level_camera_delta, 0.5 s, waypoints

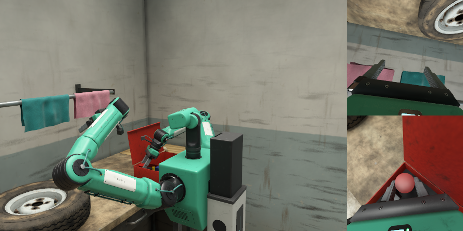R -192 582 1557, -53 83 -17, -31 0 95, 49. L -392 272 1252, -73 50 46, -53 1 -85, 110. Base. Camera 656, 0 17 98, 100 2 0

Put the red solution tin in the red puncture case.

R500513500500500500498 L500500500 B500500500
